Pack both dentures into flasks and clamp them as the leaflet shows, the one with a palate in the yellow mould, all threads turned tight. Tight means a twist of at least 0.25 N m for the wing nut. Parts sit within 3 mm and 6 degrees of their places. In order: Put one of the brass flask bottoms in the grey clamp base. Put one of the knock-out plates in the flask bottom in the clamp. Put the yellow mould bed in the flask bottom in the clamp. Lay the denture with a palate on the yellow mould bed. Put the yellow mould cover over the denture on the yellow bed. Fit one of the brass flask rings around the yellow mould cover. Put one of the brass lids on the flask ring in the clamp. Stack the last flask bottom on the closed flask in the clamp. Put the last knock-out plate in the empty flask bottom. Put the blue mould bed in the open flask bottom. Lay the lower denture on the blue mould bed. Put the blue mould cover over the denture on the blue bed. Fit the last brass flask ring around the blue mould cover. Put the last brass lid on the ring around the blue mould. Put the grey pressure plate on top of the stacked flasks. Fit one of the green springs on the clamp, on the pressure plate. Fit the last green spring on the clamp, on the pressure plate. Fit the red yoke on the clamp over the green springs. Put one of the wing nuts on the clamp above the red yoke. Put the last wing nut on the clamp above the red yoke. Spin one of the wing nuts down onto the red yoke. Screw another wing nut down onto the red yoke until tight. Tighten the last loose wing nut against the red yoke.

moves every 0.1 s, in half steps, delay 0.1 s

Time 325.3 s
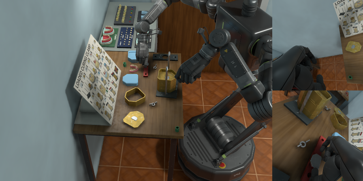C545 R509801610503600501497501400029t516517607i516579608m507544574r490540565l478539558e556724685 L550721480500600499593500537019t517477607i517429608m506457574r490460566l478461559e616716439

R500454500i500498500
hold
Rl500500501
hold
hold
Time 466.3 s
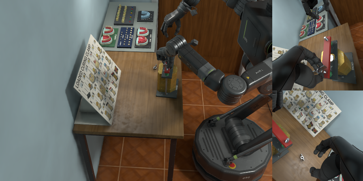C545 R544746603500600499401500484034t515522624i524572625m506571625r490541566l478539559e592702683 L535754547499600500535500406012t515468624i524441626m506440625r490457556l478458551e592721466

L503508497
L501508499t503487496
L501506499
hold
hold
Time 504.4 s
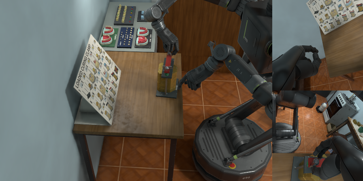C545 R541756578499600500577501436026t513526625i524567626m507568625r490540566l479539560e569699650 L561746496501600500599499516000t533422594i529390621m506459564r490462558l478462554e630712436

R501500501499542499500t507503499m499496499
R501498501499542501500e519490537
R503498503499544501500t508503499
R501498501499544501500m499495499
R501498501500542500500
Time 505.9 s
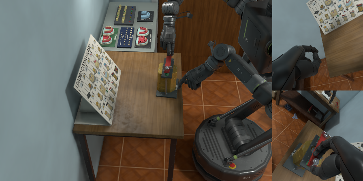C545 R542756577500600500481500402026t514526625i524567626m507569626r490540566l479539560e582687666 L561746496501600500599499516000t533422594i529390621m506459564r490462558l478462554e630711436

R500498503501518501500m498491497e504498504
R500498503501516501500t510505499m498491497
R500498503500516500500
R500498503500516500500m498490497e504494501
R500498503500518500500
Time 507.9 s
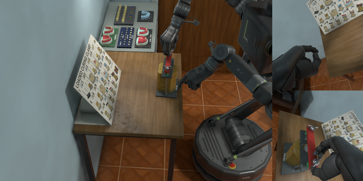C545 R542756576500600499431500428027t511525624i524567626m508568626r490540566l479539560e583685666 L561746496501600500599499516000t533422594i529390621m506459564r490462558l478462554e630711436

Rt518511498e503500503
Rt519511498m497487495
hold
Rt518512497
hold
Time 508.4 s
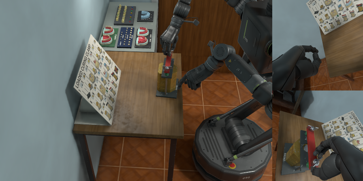C545 R542756576500600499436499423027t512525625i524567626m506568626r490540566l479539560e583686667 L561746496501600500599499516000t533422594i529390621m506459564r490462558l478462554e629712436

Lt500505506i499501500m500501503
Rt519513496m498487494 Lt498524521i498502501m500502519r500500501
Lt491558532i496503502m500478551r500500502l501500501
Rt520514496 Lt488570525i496505503m500446556r500499505l501499503
Lt487559510i497503502m501435538
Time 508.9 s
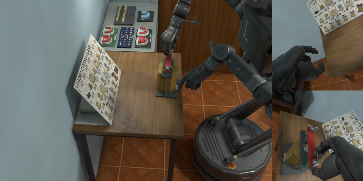C545 R542756576500600499437500423027t513525624i524567626m506568625r490540566l479539560e583686667 L561746496501600500599499516039t526472626i525393623m505442614r490462561l478462556e629712436

Rm498486494 Lt490540497m501454511l501500502
Rt520515496 Lt494521495m501479500l500500502
Lr500499501
R500498503500504500500t521513496i500502500m497488494 Lr500499501
R501498504501490501500t521512496i500503500m497489495 Lr500499501l501499501
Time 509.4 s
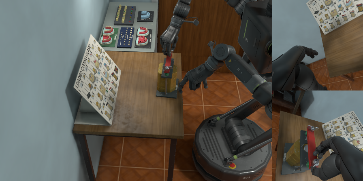C545 R542756576500600499437500422027t513525624i524567626m506568625r490540566l479539560e583686667 L561746496501600500599499516096t516512623i524394624m507394625r490461564l478462559e629712436

R501496504501476501500 Lr500499501
R501492504501466501500m498490495 Lr500499501
R500482503500464500500 Lt499492502i500502501m500502500r500499501
R501460501500476500500t516509496 L500498506500498500500t499487502i500507501m500508500r500500501
R504434504499494501500t513508497m499491496 L498498513500496500500t500484501i500512501m500512500
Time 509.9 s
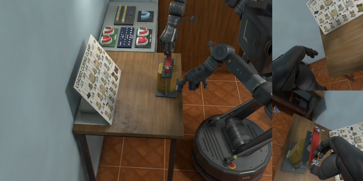C545 R541755577501600500460501408027t523526624i524570626m504568625r490540566l479539560e582691669 L560746497501600500599499516093t515506624i524398626m506397625r490460566l479461560e629712436

R510424530500522503500m500492496e536466526 L496498518500494500500t500488500i500510500m500512500
R515444567501544501500t493496502m501503501e559464546 L494498523500494500500t500490500m500512500
R516468594500560500500t487491503m502509504e574476562 L490500527500492500500t500489500i500507499m500512500
R520490604500566500500t486490503m502509504e573500563 L487500530500492500500t500486500i500510500m500512500
R520502606500568500500t490494501e568530567 L484500535499490501500t500488500i500511500m500512500
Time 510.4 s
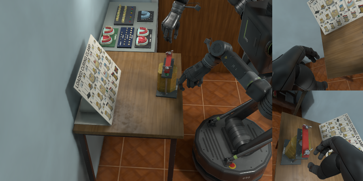C545 R545743593500600500430500428027t520526624i524570626m505567625r490540566l479539560e596686681 L558747502501600501598499522056t515486625i523414626m506417625r490460566l479461560e622711439

R518502608500570500500e564544563 L484498535499490501500t500490500i500511500m500512500
R518502608501568499500 L483500537500490500500t500491500i500511500m500512500
R518502602501566499500e553550546 L484498535500490500500t500498500i500512500m500505500
R517502584501554499500e541546533 L484500535500488500500t500497500i500506500m500505500
R512500561501540499500 L484500535500488500500t500501500i500503500m500501500
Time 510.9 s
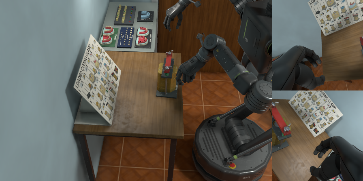C545 R549743618499600499403499476030t515524624i524570626m506569625r490540566l479539560e611698694 L554747511501600500595499531030t515476625i523430626m506431625r490460566l479461560e610709447

R508500534503522500500 L483500534500488500500t500495499i500501499m500503499r500500499
R503500511 L484500532501490501500t500498500i500503500m500501500r500499500
L484500532501490501500t500496499i500503499m500502499
R500498497501500499500 L485500534500488500500t501493498i500505499m500504499r500500498l500500498
L484500535500488500500t500501500i500501500m500500501r500501500l500500501
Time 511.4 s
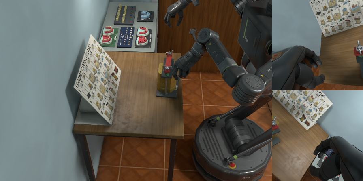C545 R549744623500600500401500486030t515524624i524570626m506569625r490540566l479539560e613700695 L549747520501600500592499540021t515470624i523434625m506434624r490459565l479461559e600709456

L484500535499490501500i500499501m500499501r500500501l500500501
L484500535499490501500l500500501e468492542
L485500534500490500500e474478539
L484500532500488500500e478466538
L483498534501488501500e477476542
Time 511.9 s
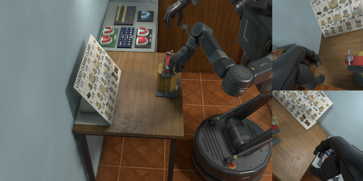C545 R549744623500600500401500486030t515524624i524570626m506569625r490540566l479539560e613699695 L545748529500600500587500549025t515473624i523433626m506433625r490460566l479461560e593705467

L484498535501488501500e477480545
L485498534500490500500e480474545
L485500534500490500500e482472545
L485502534500490500500
L485498531501490501500e485484545
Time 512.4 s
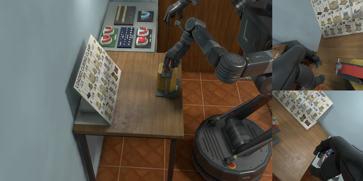C545 R549743623500600500401500486030t515524624i524570626m506569625r490540566l479539560e613699695 L540748538500600500582500557025t515473624i523433626m506433625r490460566l479461560e588699478

L487502530500490500500e487480544
L488500525500490500500e490482538
L491502523500492500500e490494532
L494508517e491502525
L496510513501496501500
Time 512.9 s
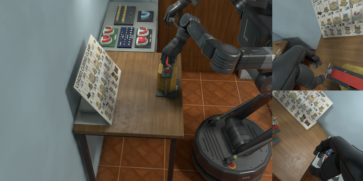C545 R549744623500600500401500486030t515524624i524570626m506569625r490540566l479539560e613699695 L537749545501600500578500563025t515473624i523433626m506433625r490460566l479461560e585697487

L497508508
L497504506
L499502501500498500500
hold
hold
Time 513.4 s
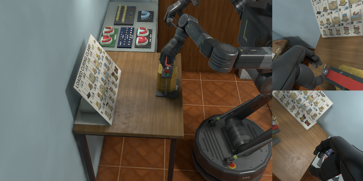C545 R549744623500600500401500486030t515524624i524570626m506569625r490540566l479539560e613699695 L536751546500600500577500564025t515473624i523433626m506433625r490460566l479461560e584698489

hold
L504498499
R503498497
R503496494
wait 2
R503498497
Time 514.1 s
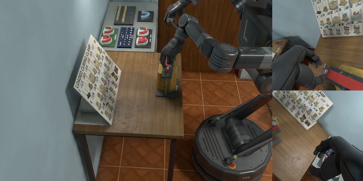C545 R549743622500600500401500486030t515524624i524570626m506569625r490540566l479539560e612699695 L536751546500600500577500564025t515473624i523433626m506433625r490460566l479461560e584698489

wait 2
L501514496500504500500
L503534494500510500500
L503536494500510500500
L501516496
hold
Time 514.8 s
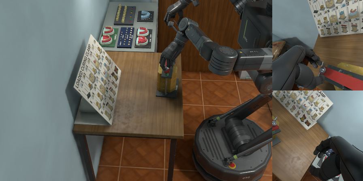C545 R549744622500600500401500486030t515524624i524570626m506569625r490540566l479539560e612699695 L536756546500600500580500560025t515473624i523433626m506433625r490460566l479461560e584701487

hold
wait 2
L501498496
hold
L501498496
hold
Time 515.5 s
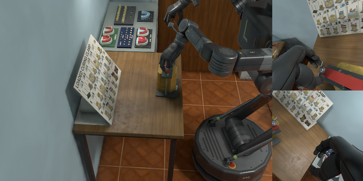C545 R549744622500600500401500486030t515524624i524570626m506569625r490540566l479539560e612699695 L536756545500600500580500560025t515473624i523433626m506433625r490460566l479461560e584701487

hold
L503498497500516500500
L501498496500532500500
L501498496501540501500
L501498496501542501500e515494466
L500498497500542500500t498499500
